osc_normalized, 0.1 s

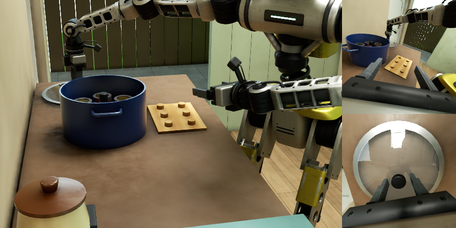R 218 -757 44, 0 0 -100, 42 91 0, 57. L 304 -103 191, -34 -92 -18, -94 34 0, 88. Base. Camera 1369 592 637, -73 -57 -38, -62 79 0

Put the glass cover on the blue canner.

[0.001, 0.001, -0.002, 0.000, 0.000, 0.000, 0.48, 0.000, 0.000, 0.000, 0.000, 0.000, 0.000, -0.60, 0.000, 0.000, 0.000]
